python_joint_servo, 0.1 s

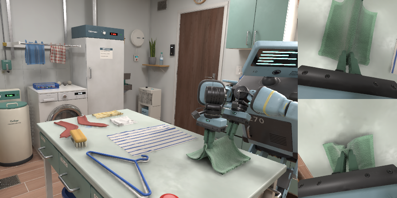R joints 133 -6 -97 35 -79 92 -138, 657 -6 948, 5 0 -100, -2 -100 0, 8. L joints 125 13 -82 110 70 -100 92, 489 -7 948, 44 1 -90, -1 -100 -1, 8. Torso joints 338. Base. Camera 1388 460 1300, -64 -74 -20, -76 65 3
right.servo_j([2.316, -0.111, -1.700, 0.614, -1.374, 1.605, -2.406])
right.gripper.move(0.008)
left.servo_j([2.190, 0.228, -1.437, 1.912, 1.225, -1.737, 1.611])
left.gripper.move(0.008)
torso.move(0.338)
base.move(0.000, 0.000, 0.000)

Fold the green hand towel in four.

right.servo_j([2.345, -0.120, -1.691, 0.584, -1.364, 1.638, -2.390])
right.gripper.move(0.005)
left.servo_j([2.223, 0.233, -1.411, 1.908, 1.262, -1.748, 1.565])
left.gripper.move(0.005)
